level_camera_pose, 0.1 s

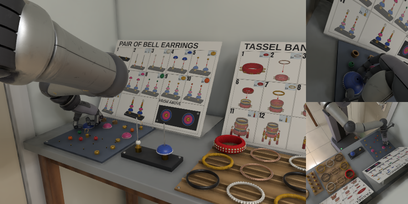R -224 337 846, -11 97 24, 91 0 41, 21, tips 14 15 91, 14 60 92, 6 37 62, -8 34 55. Base. Camera 1143, -1 29 96, 100 3 0
R444584462489597524591500541021t500500500i500500500m500500500r500500500 B500500500

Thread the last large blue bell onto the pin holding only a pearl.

R444584461489597524591500541019t500501500i500499499m500500497r500500498
